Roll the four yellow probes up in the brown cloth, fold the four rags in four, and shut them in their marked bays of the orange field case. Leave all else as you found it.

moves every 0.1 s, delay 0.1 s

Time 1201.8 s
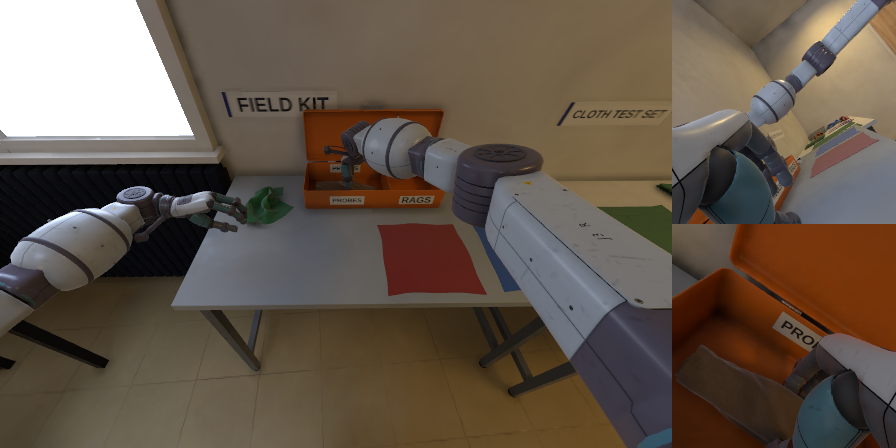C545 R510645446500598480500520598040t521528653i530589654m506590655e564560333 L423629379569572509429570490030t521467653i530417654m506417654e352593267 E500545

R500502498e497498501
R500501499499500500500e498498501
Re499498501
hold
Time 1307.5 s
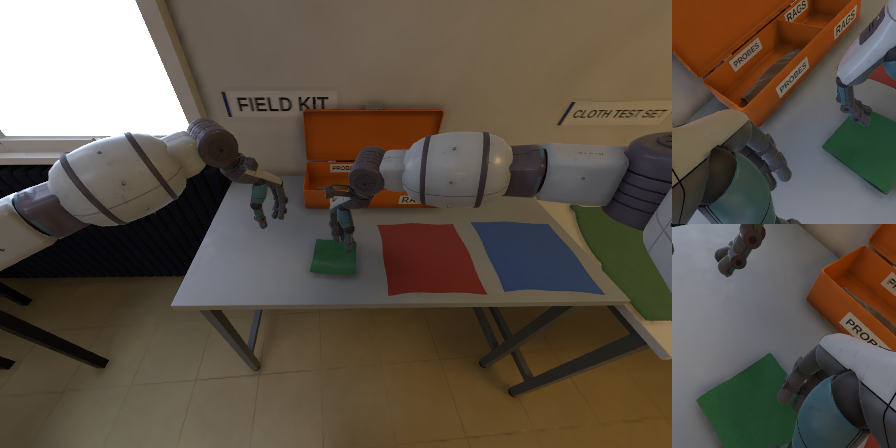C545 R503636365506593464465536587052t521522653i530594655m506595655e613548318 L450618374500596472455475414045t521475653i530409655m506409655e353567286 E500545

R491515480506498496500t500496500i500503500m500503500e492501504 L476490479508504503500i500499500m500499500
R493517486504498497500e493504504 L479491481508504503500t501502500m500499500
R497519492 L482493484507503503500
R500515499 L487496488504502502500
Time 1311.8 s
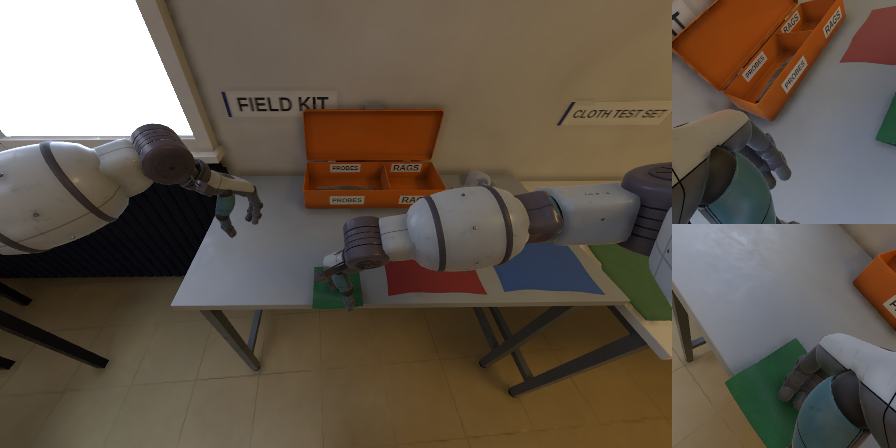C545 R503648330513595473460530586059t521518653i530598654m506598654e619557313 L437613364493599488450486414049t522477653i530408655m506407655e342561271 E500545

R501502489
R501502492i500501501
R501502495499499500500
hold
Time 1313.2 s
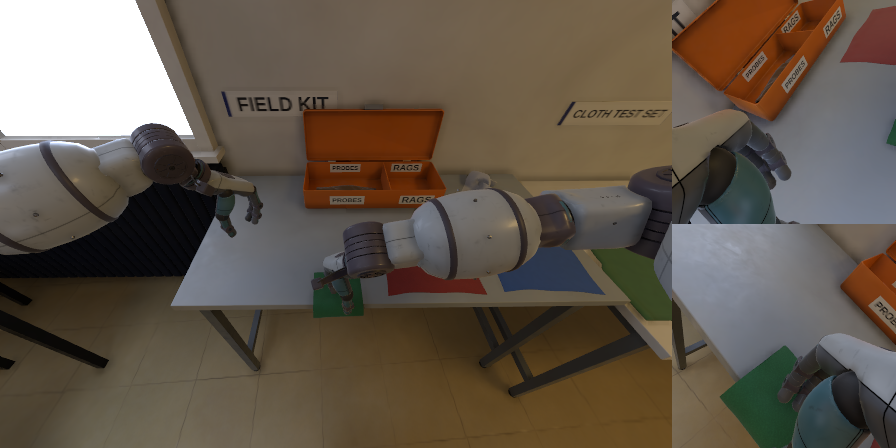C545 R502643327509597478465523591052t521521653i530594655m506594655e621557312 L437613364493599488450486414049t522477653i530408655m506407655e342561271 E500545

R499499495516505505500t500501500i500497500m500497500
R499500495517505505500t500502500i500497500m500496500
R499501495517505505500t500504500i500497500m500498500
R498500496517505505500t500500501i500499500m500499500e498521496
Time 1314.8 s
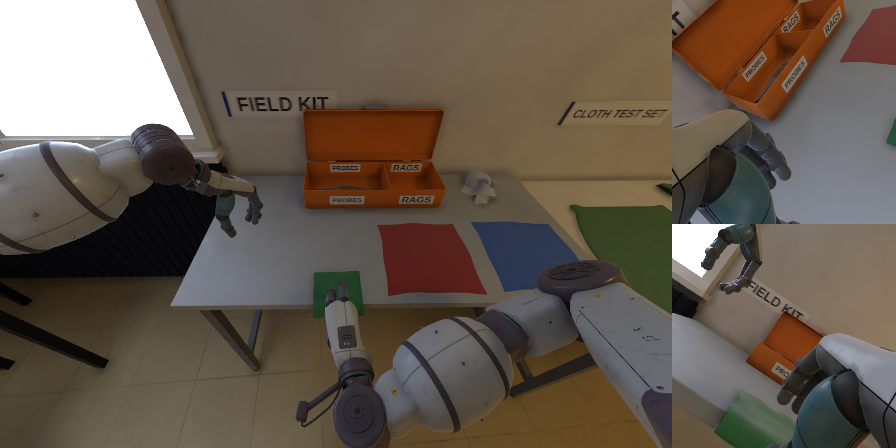C545 R499645318496574567495433574047t521525653i530592655m506592654e610600301 L437613364493599488450486414049t522477653i530408655m506407655e342562271 E500545

R499520490518504500500t500496500i500504500m500504500e491540472
R500520492518504500500t500499500i500501500m500501500e492536471
R500521496517502500500t500496500i500504500m500504500e496530472
R501521501514501500500t500499500i500501500m500501500e499524475
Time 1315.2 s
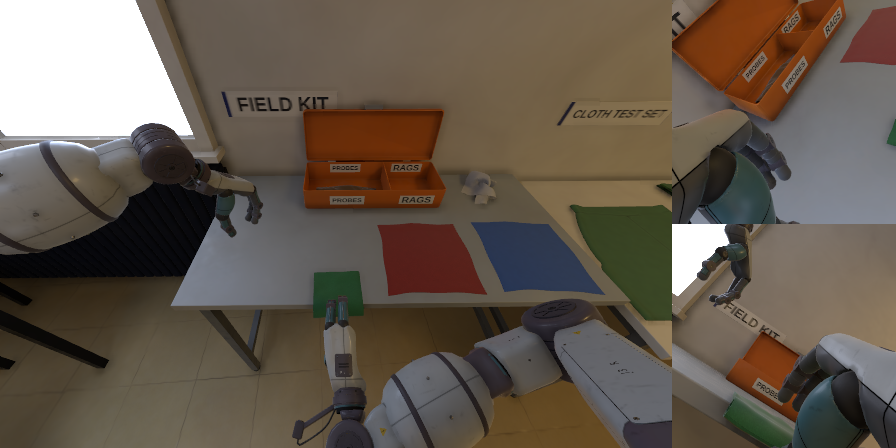C545 R499652316500555583499417555053t521521653i530595655m506595655e607615290 L437613364493599488450486414049t522477653i530408655m506407655e342561271 E500545

R501518505510501500500t500496500i500504500m500504500e501517480
R501512507507500500500t500493500i500506500m500506500e501510486
R501507505t500490500i500509500m500509500e502505493
Rt500489500i500511500m500510500
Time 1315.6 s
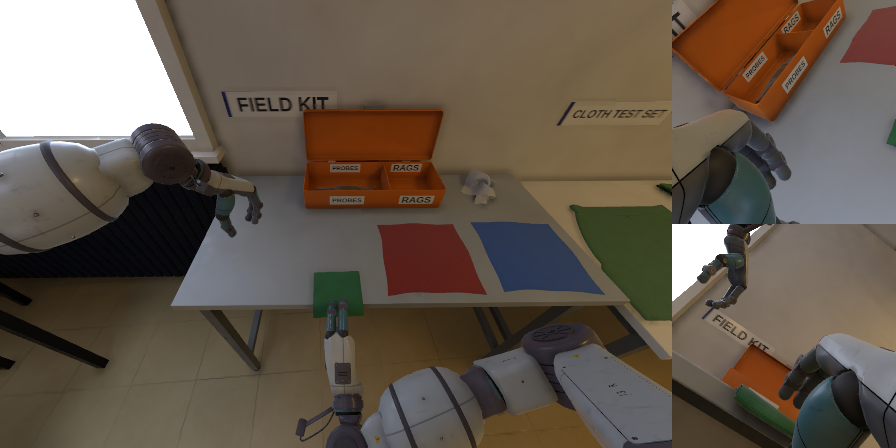C545 R500658318500543590500410543068t521514653i530602655m506603655e607623282 L437613364493599488450486414049t522477653i530408655m506407655e342561271 E500545

Rm500508500
hold
Rt501500500i500499500m500499500
R500500501i500499500m500499500
R500500503501500500500e502503494
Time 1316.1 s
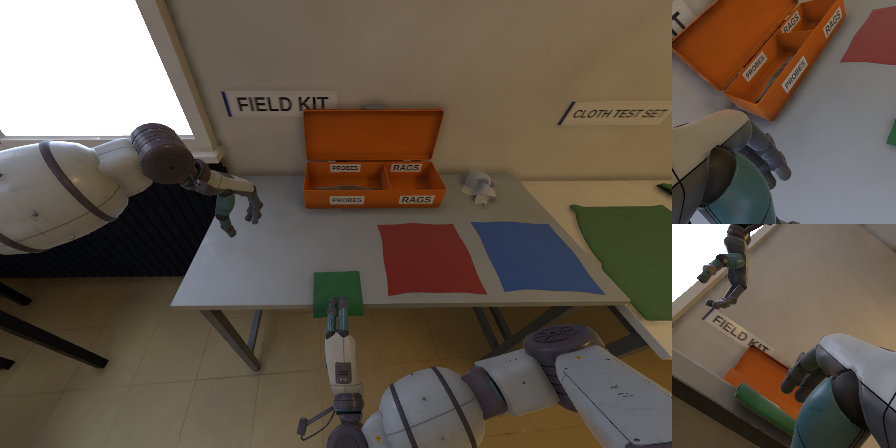C545 R500657318500543590500410543083t521507653i530610655m506610655e607623281 L437613364493599488450486414049t522477653i530408655m506407655e342561271 E500545

R500500504t500501500i500499500e504505490
R500500504t500505500i500497500m500498500e504505489
R500498505501500500500t500502500i500498500e504504491
R500499505t500504500i500497500e504504491
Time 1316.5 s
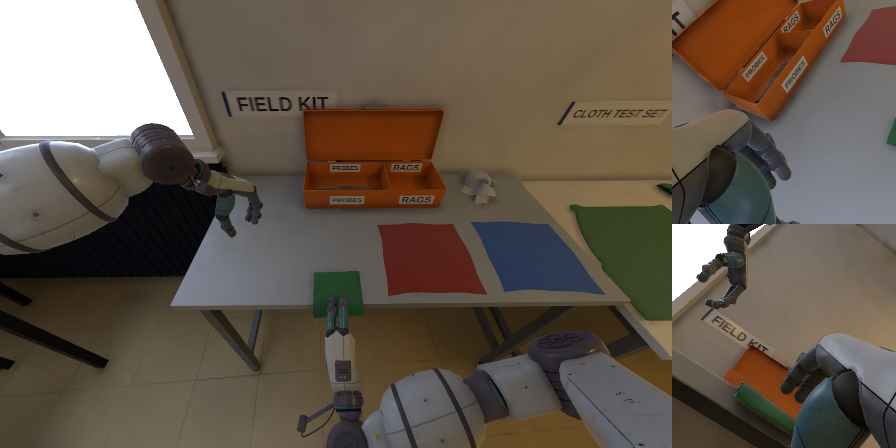C545 R500657320500543590500410543079t522509653i530608655m506609655e608625279 L437613364493599488450486414049t522477653i530408655m506407655e342561271 E500545

R500500504501500500500t500510500i500493500m500496500e504504490
R500498505t499500500i500499500m500499500e504504491
R500499504501500500500t500505500i500496500m500496500e504504491
R500499504t500498500i500499500m500499500e504504491
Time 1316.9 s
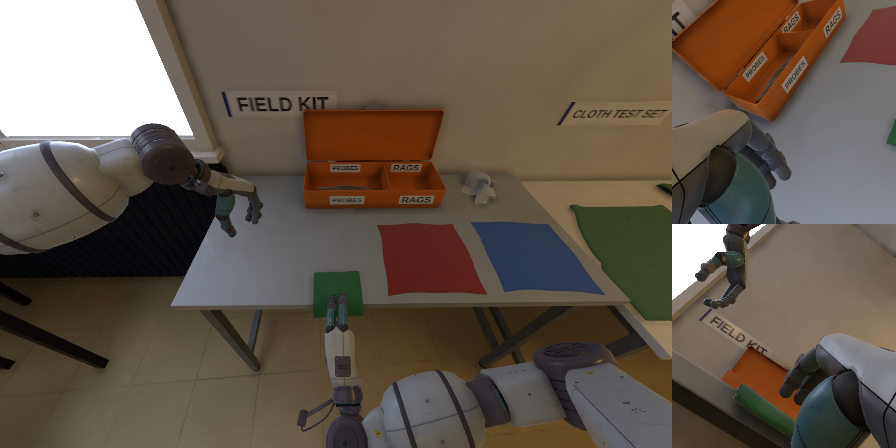C545 R500657322501542591500409542068t522516653i530602655m506605655e610626275 L437613364493599488450486414049t522477653i530408655m506407655e342561271 E500545

R500499505502499500500m500497500e503503491
R500499504t500499500m500499500e503504491
R500500504t500501500i500499500m500497500e502503493
R500498505501500500500t500505500i500496500m500499500
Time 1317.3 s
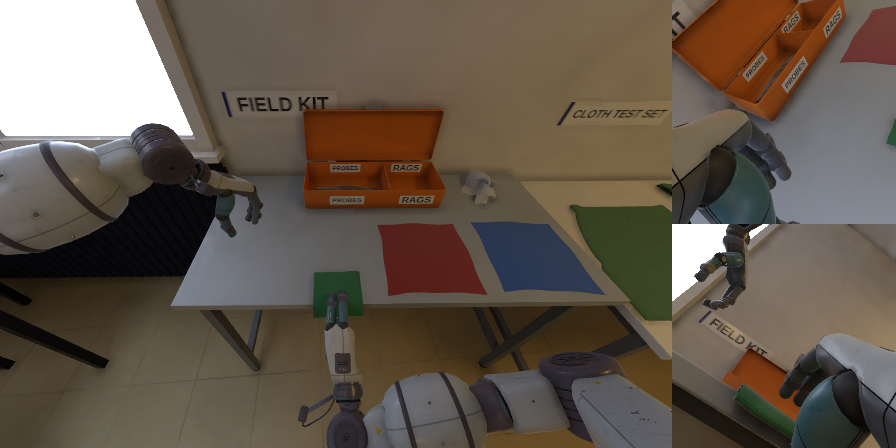C545 R500656323500540592499408540067t522514653i530601655m506603655e611628271 L437613364493599488450486414049t522477653i530408655m506407655e342561271 E500545

R500498504t500501500i500498500m500498500
R500497503t500503500i500496500m500496500
R500496502499500501500t500504500i500495500m500492500
R500495501i500495500m500494500
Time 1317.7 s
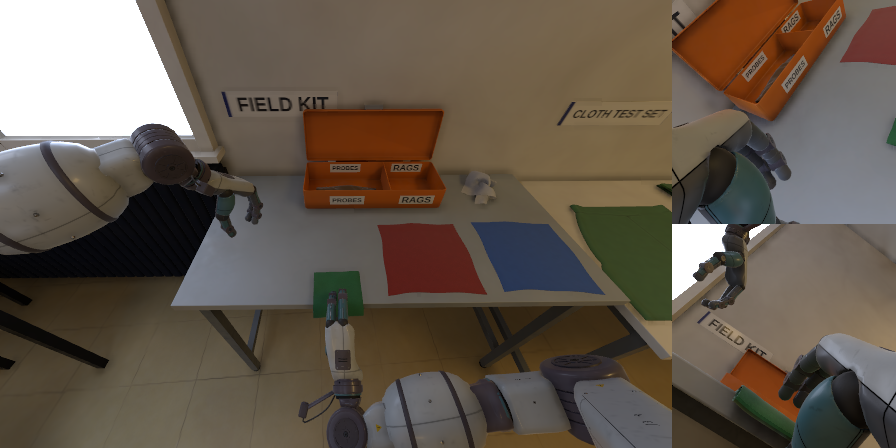C545 R500656325500539592499408539062t522517653i530598655m506600655e611628271 L437613364493599488450486414049t522477653i530408655m506407655e342561271 E500545

R500496500498500500500t500506500i500495500m500494500
R500497500i500495500m500495500
R500497500498500500500t500504500i500495500m500494500
R500498499498500500500t500504500i500495500m500494500
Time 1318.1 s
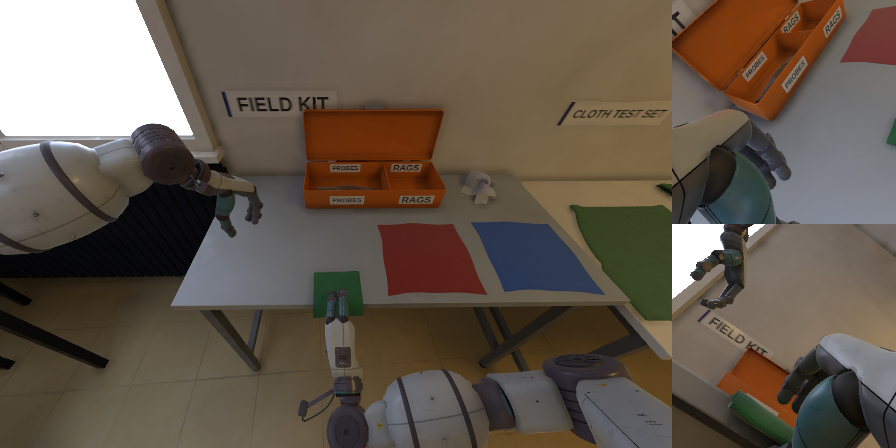C545 R500654325500541591500409541048t522523653i530592655m506592655e612628271 L437613364493599488450486414049t522477653i530408655m506407655e342561271 E500545

R500498499498500500500t499504500i500495500m500494500
R500499499498500500500t499505500i500495500
R500498500498500500500t500505500i500496500m500497500
R500498500498500500500t500505500i500497500m500498500
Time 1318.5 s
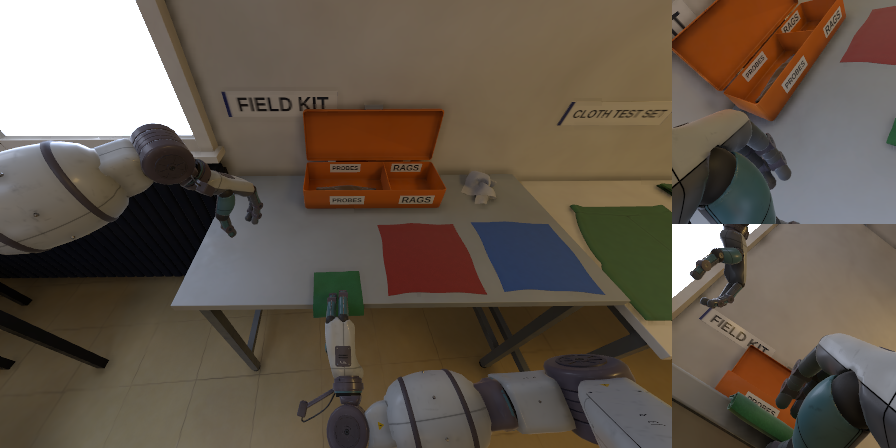C545 R500653325500544590500410544035t521529654i530584655m506584655e613627271 L437613364493599488450486414049t522477653i530408655m506407655e342561271 E500545

Rt500505500i500497500m500497500
R500499499498500500500t500504499i500497499m500498499
Rt501511497i500492498m500495498
R500499500t500501500i500499500m500499500
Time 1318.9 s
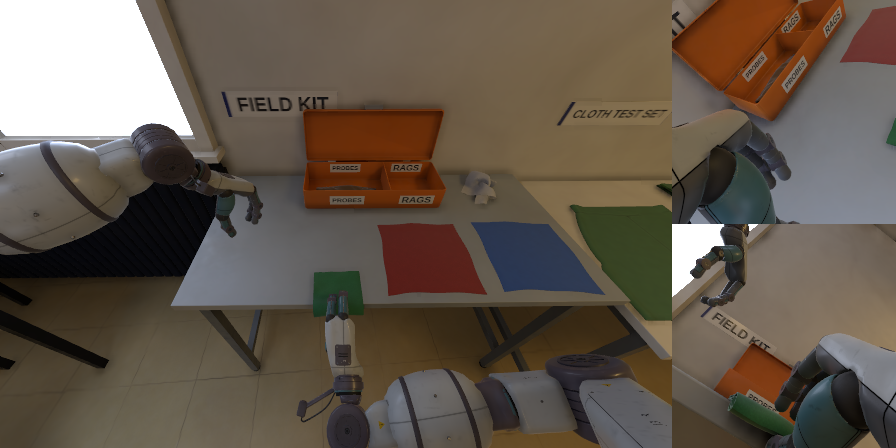C545 R500653325500546589500411546027t521534653i530581654m506581655e613627270 L437613364493599488450486414049t522477653i530408655m506407655e342561271 E500545

Rt500506499i500497500m500498500
Rt500507498i500496499m500498499
Rt500497501i500503501m500501501
Rt500495502i500502501m500500501
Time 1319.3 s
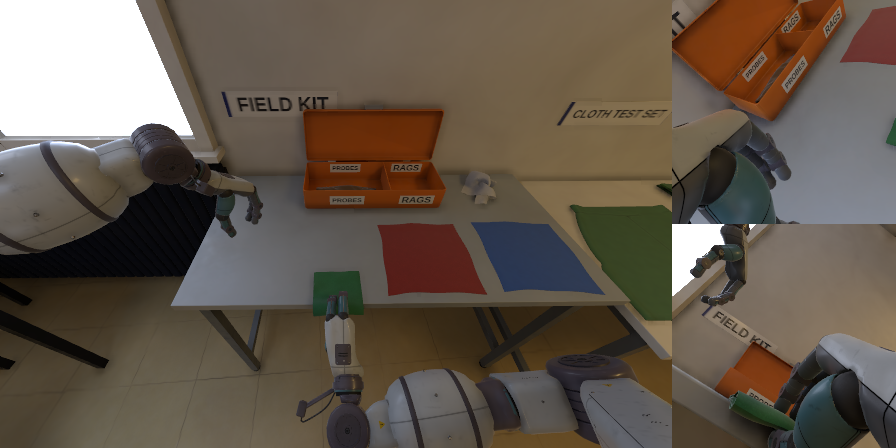C545 R500653325500547588500412547015t522542652i530576653m506578654e613627270 L437613364493599488450486414049t522477653i530408655m506407655e342561271 E500545

Rt500497501m500501500
Rt500509498i500494498m500497499
Rt500501500i500499500m500499500
R500499500m500501500
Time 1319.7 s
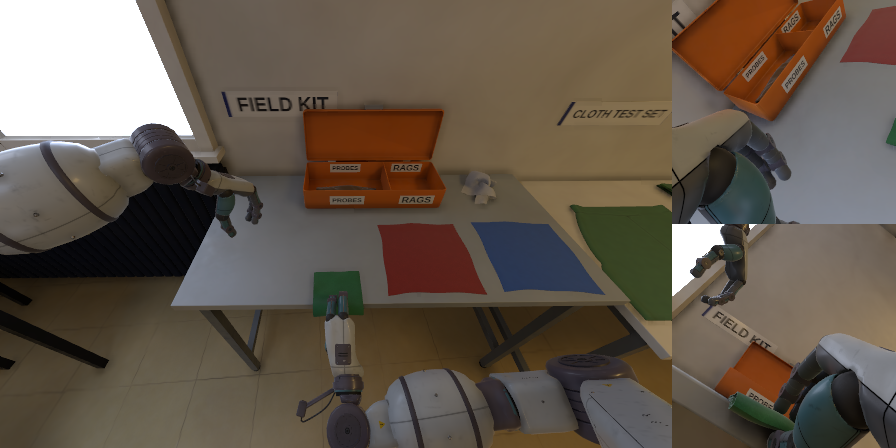C545 R500653325500547588500412547017t522540652i530576654m506578654e613627270 L437613364493599488450486414049t522477653i530408655m506407655e342561271 E500545

Rt500505499i500496500m500499500
Rt502517495i500489497m500495498
Rt502521493i500487495m500493498
Rt499493502i500505501m500500501
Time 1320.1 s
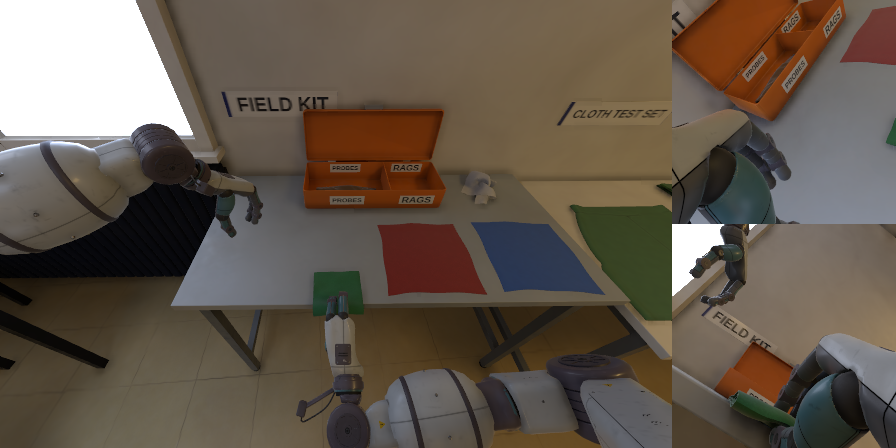C545 R500652325500547588500412547006t522547651i530571653m506576653e613627270 L437613364493599488450486414049t522477653i530408655m506407655e342561271 E500545

Rt499495502i500501501
Rt500503499i500496499m500501500
Rt502516495i499488496m500495498
Rt502518494i499488496m500494498
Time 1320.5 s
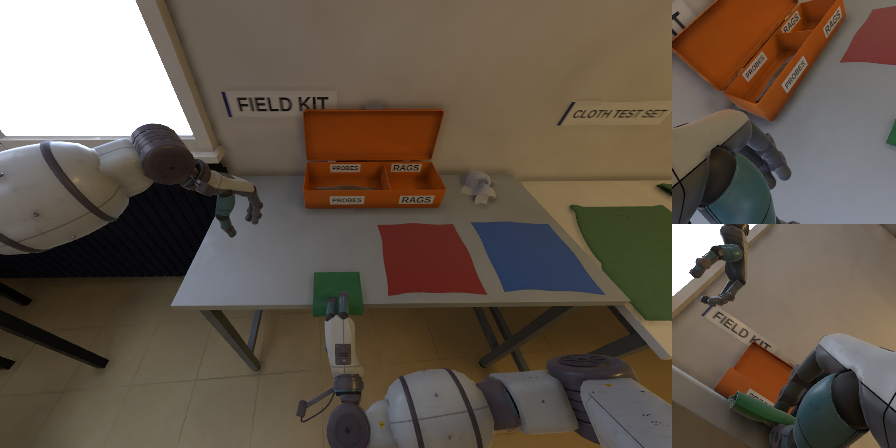C545 R500652325500547588500412547006t522547652i530571653m506575654e613627270 L437613364493599488450486414049t522477653i530408655m506407655e342561271 E500545

hold
Ri500488496m500497499
R500499500t502515494m500497499
Rt502516494i500487495
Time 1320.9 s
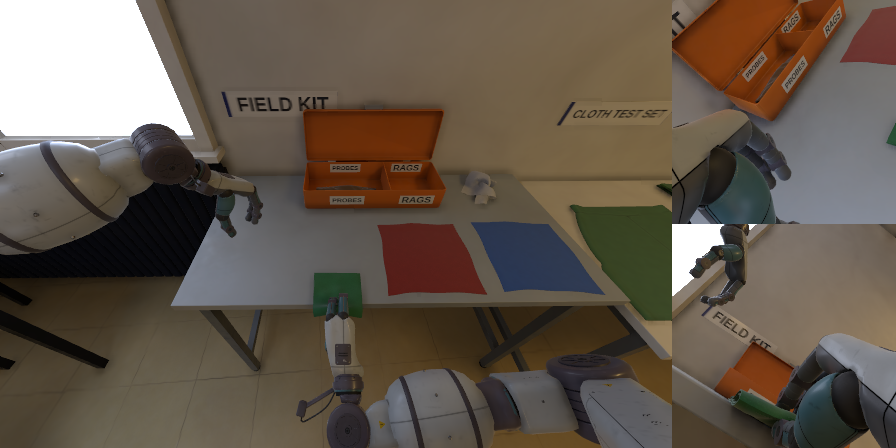C545 R500652325500547588500412547000t522550651i529570653m506570652e613627270 L437613364493599488450486414049t522477653i530408655m506407655e342561271 E500545

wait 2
Rm500498500
hold
Rt502516494
Ri499486495
Rm500498499
Rt502517494
Ri500486495
hold
R500497501498500500500t502518493i500485495m500497499
R500494502496500500500e502495505
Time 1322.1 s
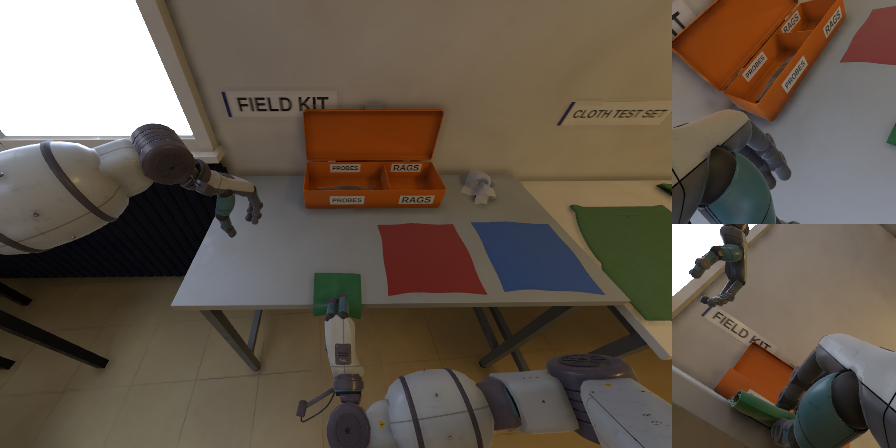C545 R500652325500547588500412547000t522551652i529570654m506568652e613627270 L437613364493599488450486414049t522477653i530408655m506407655e342561271 E500545

R501487505494500500500
R502482509491500500500i500484494
R503475513488500500500
R503470517486500500500t502519493e508484515
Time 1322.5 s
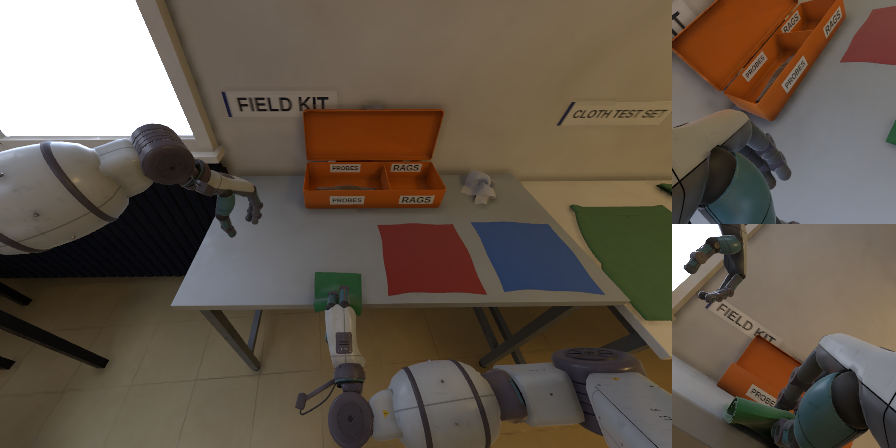C545 R500647327500556583500417556000t522551652i530569654m506567652e615624272 L437613364493599488450486414049t522477653i530408655m506407655e342561271 E500545

R502466520486500501500m501498499e506481519
R502467522487500500500e505481519
R503468522488500500500m500497499e504481518
R505470523489500500500m500497499e504480518
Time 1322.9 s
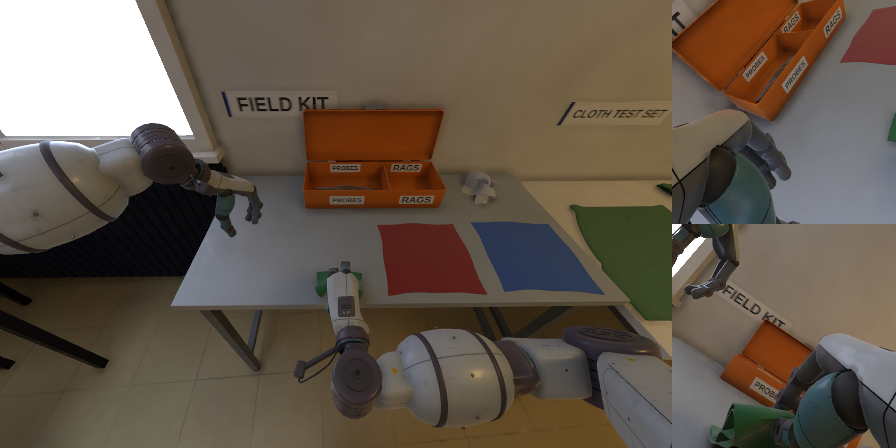C545 R502633336500572569500431572000t522551652i531569655m506567652e618615281 L437613364493599488450486414049t522477653i530408655m506407655e342561271 E500545

R506470525490500500500e505479518
R507472526491500500500e505479516
R509475527492500500500e507479514
R510476528493500500500e508478513
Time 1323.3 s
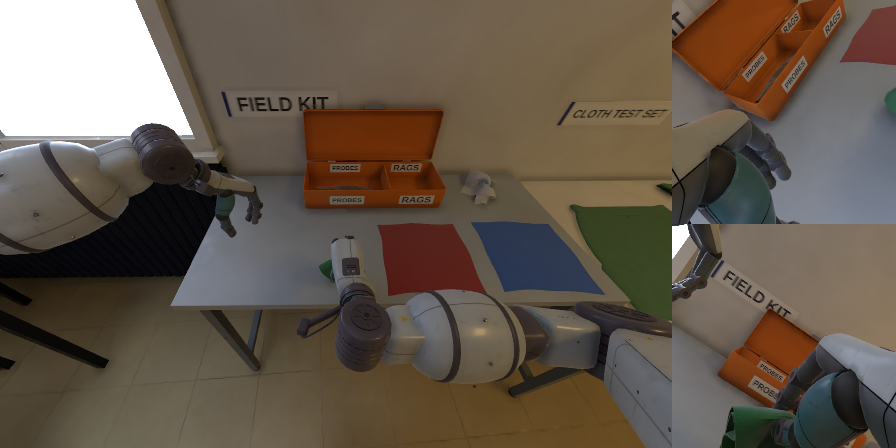C545 R504624345500580560500440580000t522551652i531569655m506567652e620609286 L437613364493599488450486414049t522477653i530408655m506407655e342561271 E500545

R511477528494500500500e508477511
R511477528494500501500e508478510
R513478528494501501500e509478509
R514480529495500500500
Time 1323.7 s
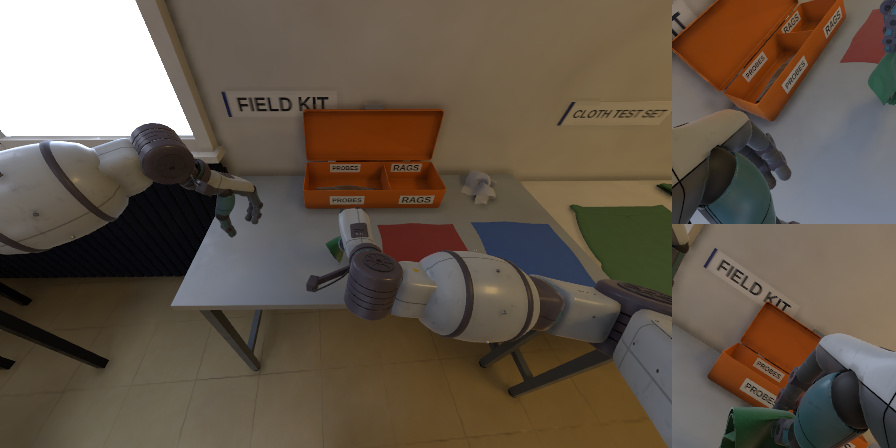C545 R508615356500585552500448585000t522551652i531569655m506567652e623600291 L437613364493599488450486414049t522477653i530408655m506407655e342561271 E500545

R516481529496500500500
R518484528496500500500
R520487527e514481499
R522489528499500500500
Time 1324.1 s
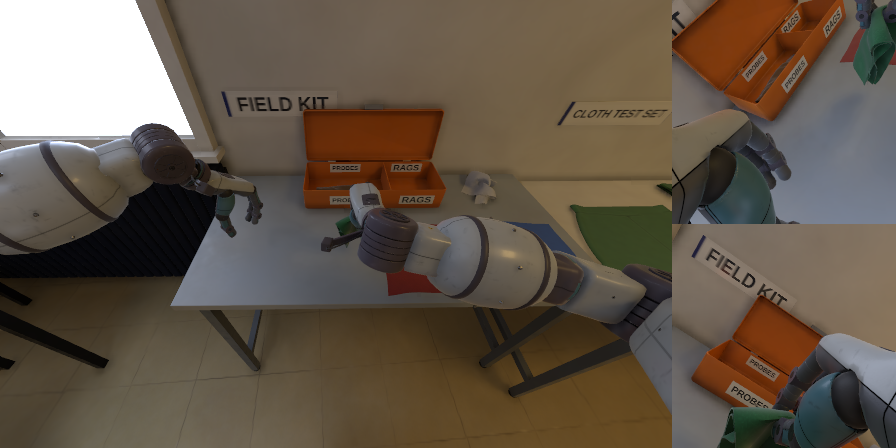C545 R515608367500589546500454589000t522551652i531569655m506567652e627592293 L437613364493599488450486414049t522477653i530408655m506407655e342561271 E500545

R523491527499500500500
R524491527
R523492526499500501500
R524491527e513485494
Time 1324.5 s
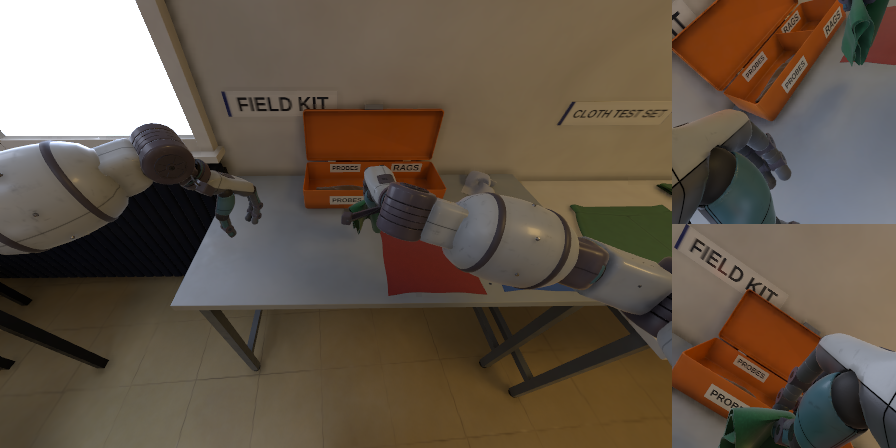C545 R524604378500589545500455589000t522551652i531569655m506567652e632586291 L437613364493599488450486414049t522477653i530408655m506407655e342561271 E500545

R524491527
R524490527500500500500
R523492526499500500500
R523491527499500500500
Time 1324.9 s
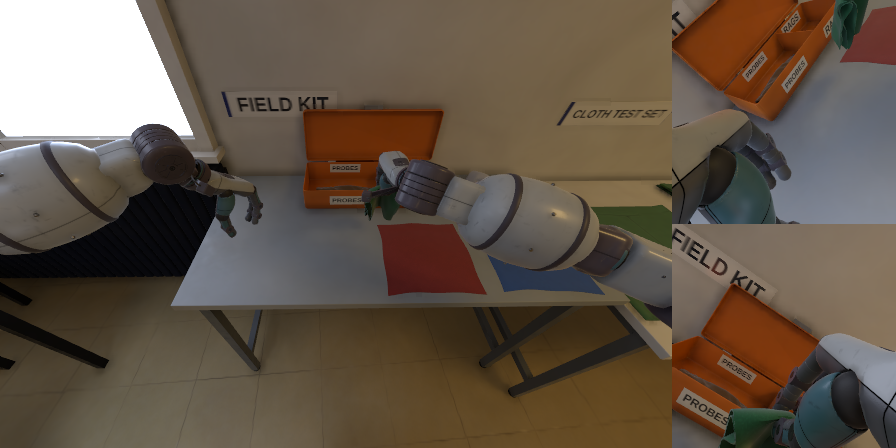C545 R534601389500590544500456590000t522551652i531569655m506567652e637580289 L437613364493599488450486414049t522477653i530408655m506407655e342561271 E500545

R524492527e507488498
R524492527e507488498
R523494527499500500500e505490499
R523495528e503492500
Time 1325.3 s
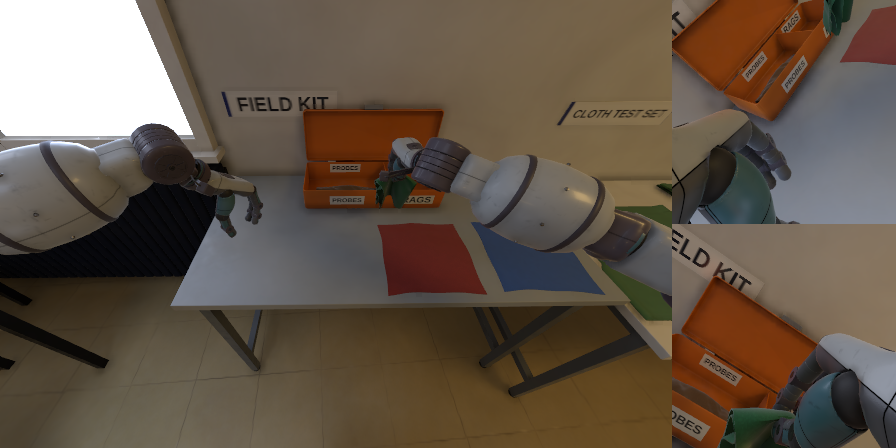C545 R544597401500591542500458591000t522551652i531569655m506567652e640575289 L437613364493599488450486414049t522477653i530408655m506407655e342561271 E500545

R522497529e502494501
R522499529e501496501
R521499530e499497502
R521500530e498497503
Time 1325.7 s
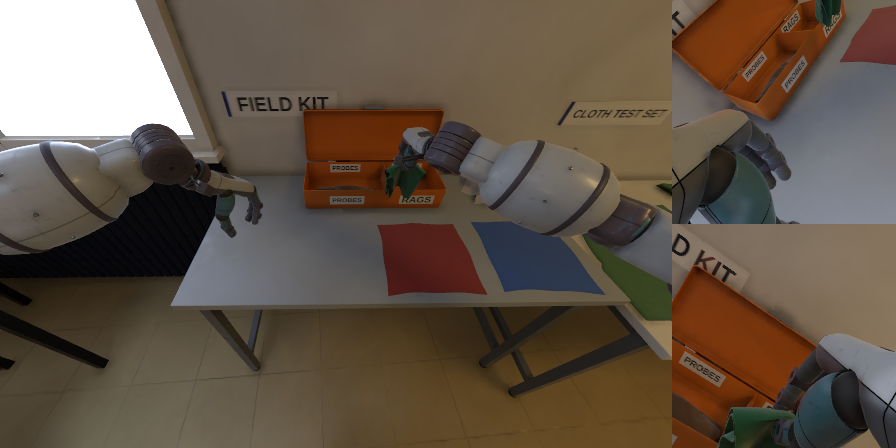C545 R552596412500591542500458591000t522551652i531569655m506567652e640573289 L437613364493599488450486414049t522477653i530408655m506407655e342562271 E500545

R521501529e497497505
R521502529e497498505
R520501530e496498506
R520500530e495497507
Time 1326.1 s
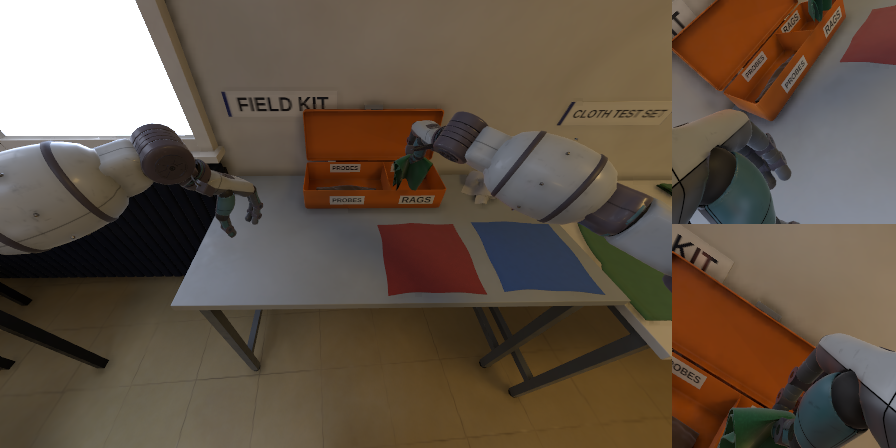C545 R561597424500591541500459591000t522551652i531569655m506567652e639572291 L437613364493599488450486414049t522477653i530408655m506407655e342561271 E500545

R520501530e494497507
R521501529e494497508
R520501527e494498507
R517501523e494499507
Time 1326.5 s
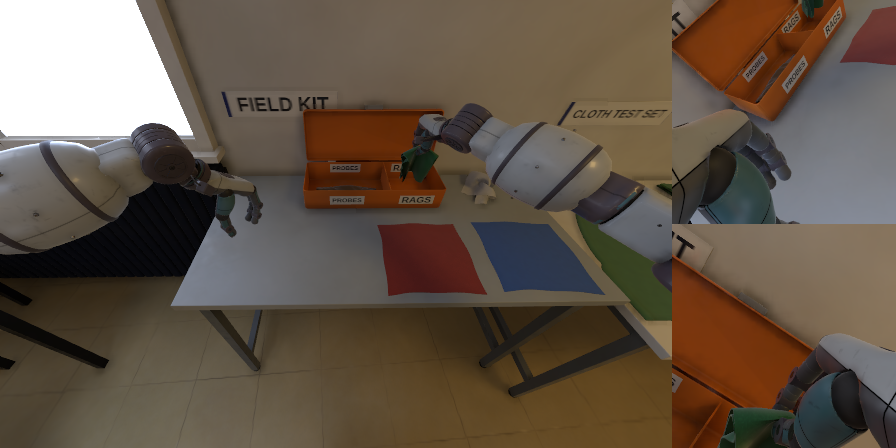C545 R569597436500591541500459591000t522551652i531569655m506567652e636570294 L437613364493599488450486414049t522477653i530408655m506407655e342561271 E500545

R512499518e494498506
R508500512e496499504
R505500507e498500502
Re500500500
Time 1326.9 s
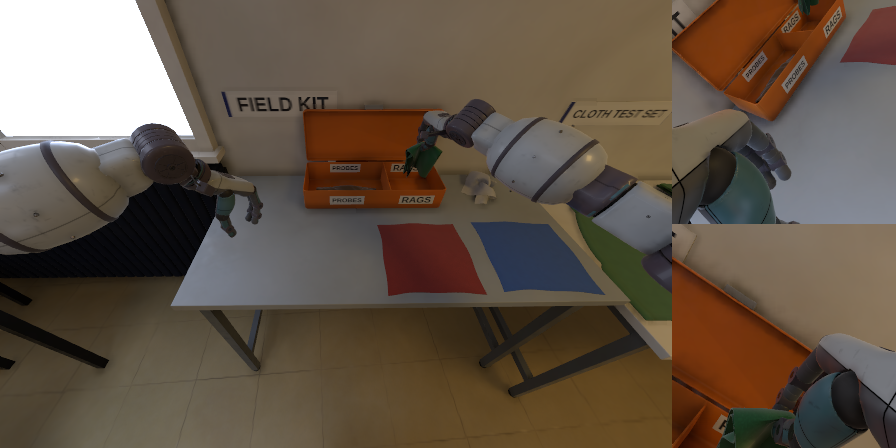C545 R574597443500591541500459591000t522551652i531569655m506567652e634569297 L437613364493599488450486414049t522477653i530408655m506407655e342561271 E500545

R500499501501500500500
hold
hold
hold
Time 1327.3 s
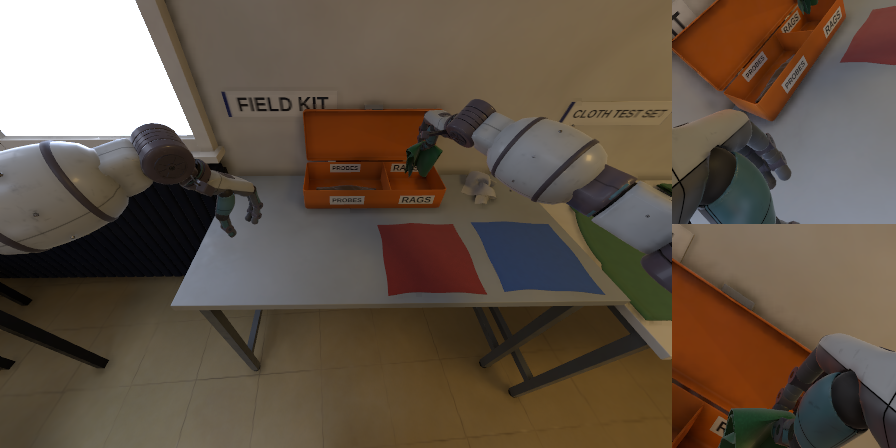C545 R574597444500591542500458591000t522551652i531569655m506567652e634569297 L437613364493599488450486414049t522477653i530408655m506407655e342561271 E500545

hold
hold
hold
hold
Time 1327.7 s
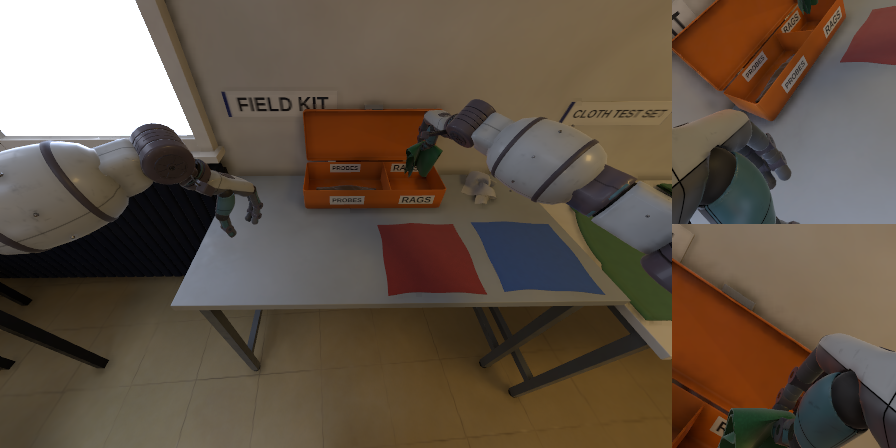C545 R574597444500591542500458591000t522551652i531569655m506567652e634569297 L437613364493599488450486414049t522477653i530408655m506407655e342561271 E500545

R500501499
R500503499499500500500
R500505499498500500500
R500505499
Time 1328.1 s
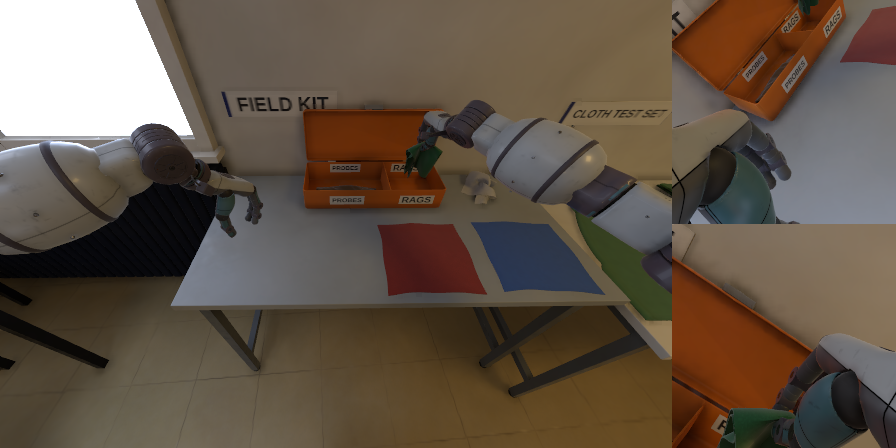C545 R574598443500591541500459591000t522551652i531569655m506567652e634569297 L437613364493599488450486414049t522477653i530408655m506407655e342561271 E500545

R501506499498500500500
R501506499
R500505499498500500500
R500506498498500500500
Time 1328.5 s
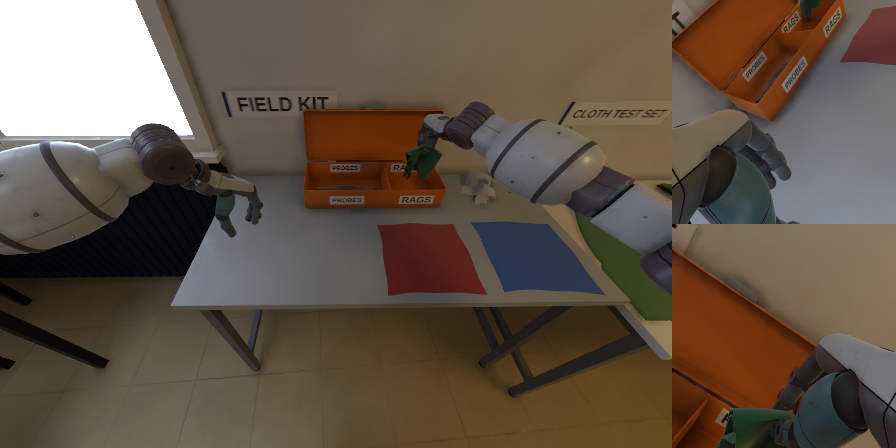C545 R574600443500592539500461592000t522551652i531569655m506567652e634570297 L437613364493599488450486414049t522477653i530408655m506407655e342561271 E500545

R501506498498501500500
R501506499498501500500
R500505499498500500500
R500506499498500500500
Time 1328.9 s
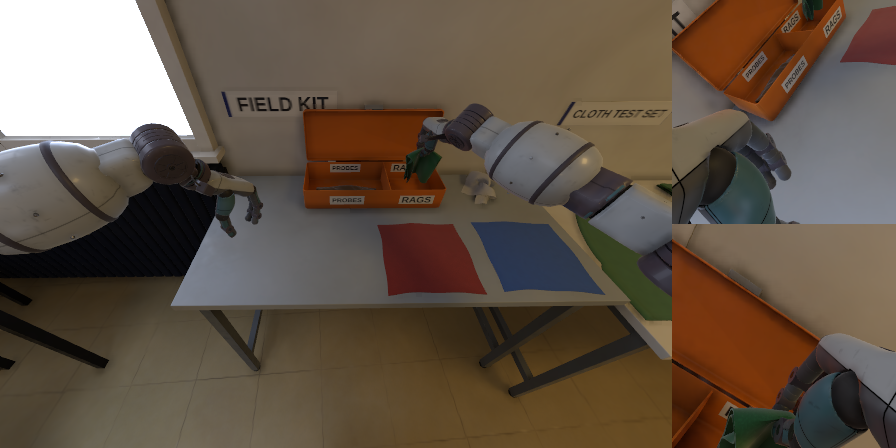C545 R574603442500593537500463593000t522551652i531569655m506567652e633570298 L437613364493599488450486414049t522477653i530408655m506407655e342561271 E500545

R501506498498500500500
R500506498
R500505499498500500500
R500506499
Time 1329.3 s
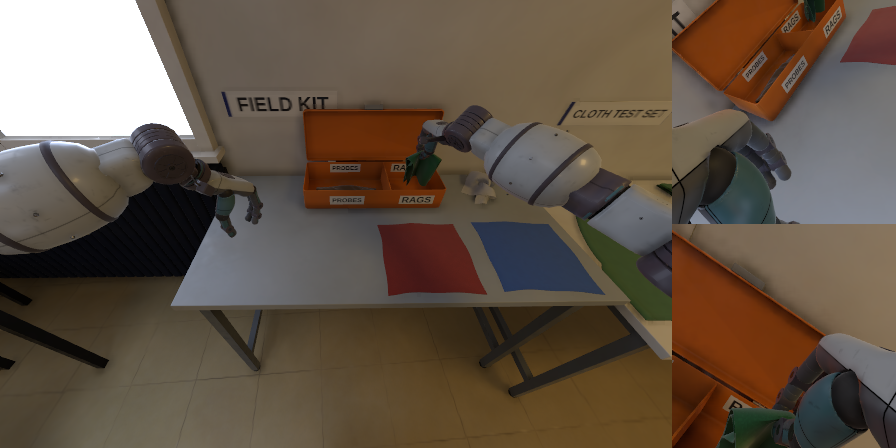C545 R574606441500594534500466594000t522551652i531569655m506567652e633570298 L437613364493599488450486414049t522477653i530408655m506407655e342561271 E500545

R501505499498500500500
R501506498498500500500
R500505499498500500500
R500506499498500500500
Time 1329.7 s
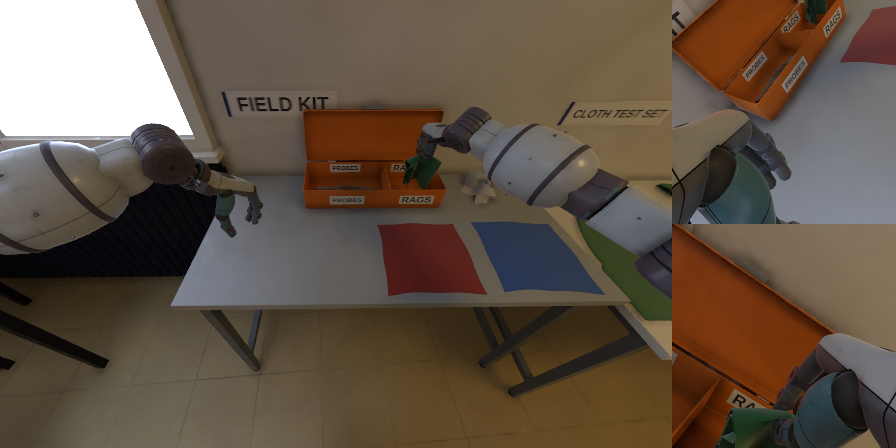C545 R575607441500595532500468595000t522551652i531569655m506567652e633571298 L437613364493599488450486414049t522477653i530408655m506407655e342561271 E500545

R500506499498500500500
R501506499
R501506499498500500500
R501506499
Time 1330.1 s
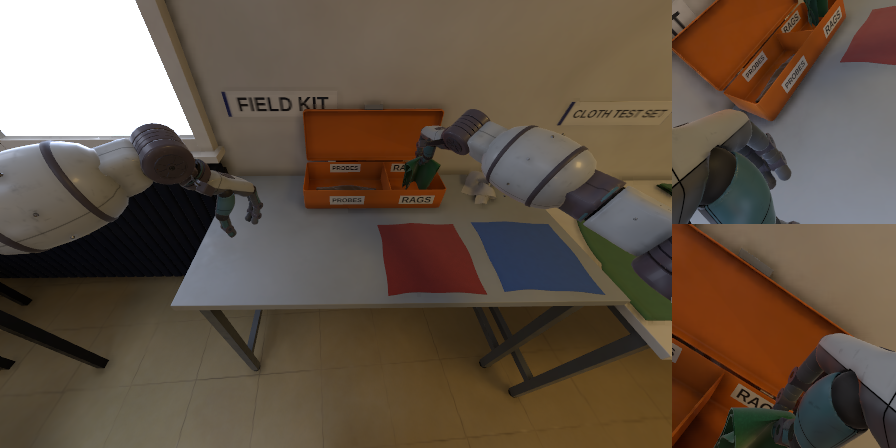C545 R575610440500595530500470595000t522551652i531569655m506567652e632571298 L437613364493599488450486414049t522477653i530408655m506407655e342561271 E500545

R501505499498500500500
R500506499498500500500
R500505500e499497502
R500506500498500500500
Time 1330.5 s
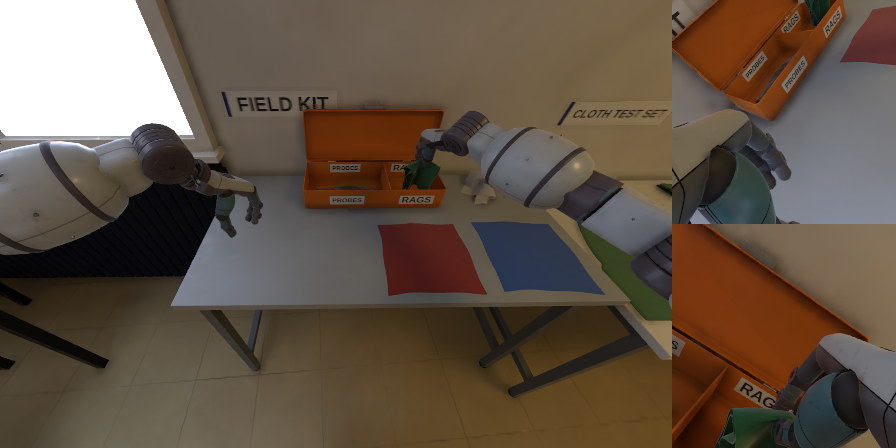C545 R575612440500596527500473596000t522551652i531569655m506567652e632571298 L437613364493599488450486414049t522477653i530408655m506407655e342561271 E500545

R501505500
R500507499498500500500
R500507500
R500506501498500500500
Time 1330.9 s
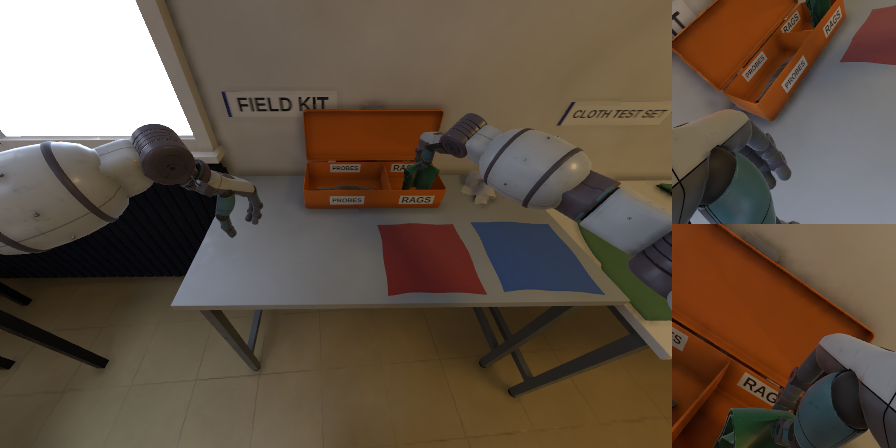C545 R575615440500597525500475597000t522551652i531569655m506567652e632571299 L437613364493599488450486414049t522477653i530408655m506407655e342562271 E500545

R500506501
R500505501498500500500
R500506500
R500505501499500500500
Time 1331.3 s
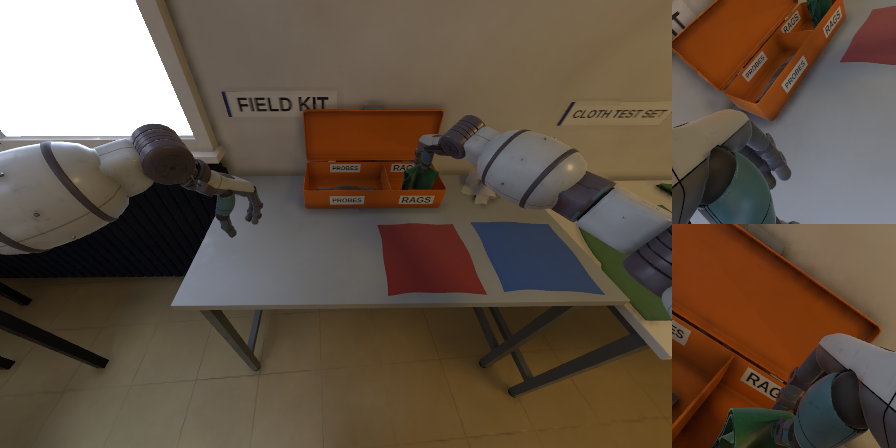C545 R575618440500597522500478597000t522551652i531569655m506567652e631572300 L437613364493599488450486414049t522477653i530408655m506407655e342561271 E500545

R500506501499500500500
R500506502498500500500
R500506502
R500506502498500500500
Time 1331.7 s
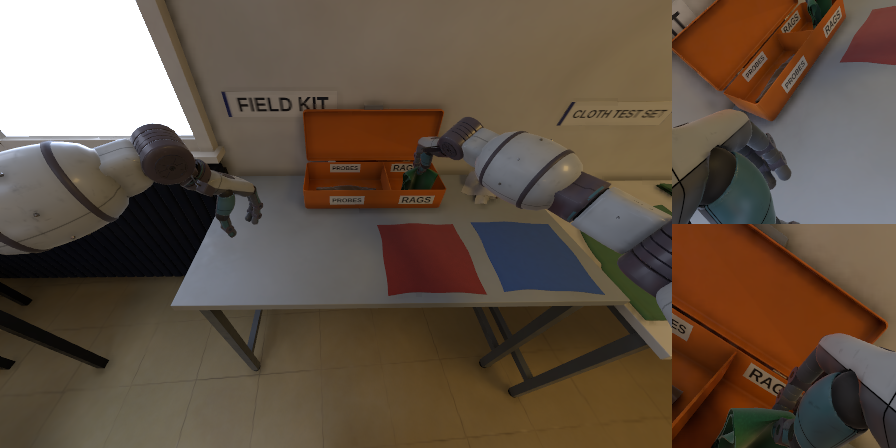C545 R575620440500598520500480598000t522551652i531569655m506567652e629572301 L437613364493599488450486414049t522477653i530408655m506407655e342561271 E500545

R500506501
R500505501499500500500
R500505502499500500500
R500505503498500500500
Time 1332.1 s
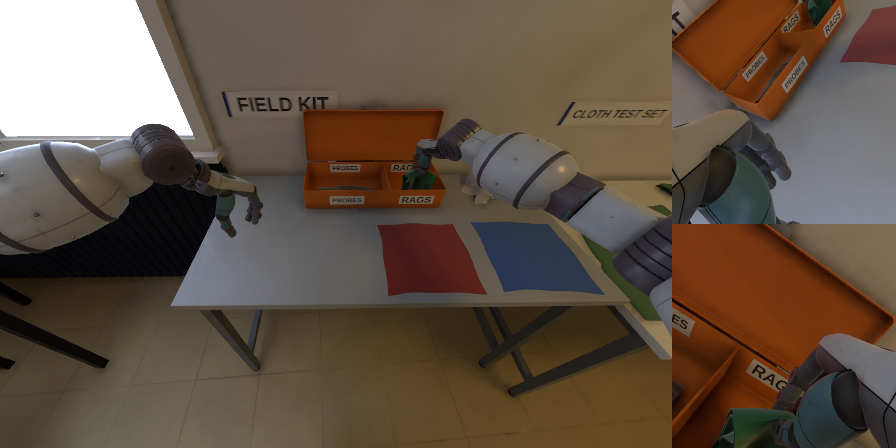C545 R575622441500598519500481598000t522551652i531569655m506567652e628573301 L437613364493599488450486414049t522477653i530408655m506407655e342561271 E500545

R500505504
R500505504498500500500
R500505504
R500504504499500500500
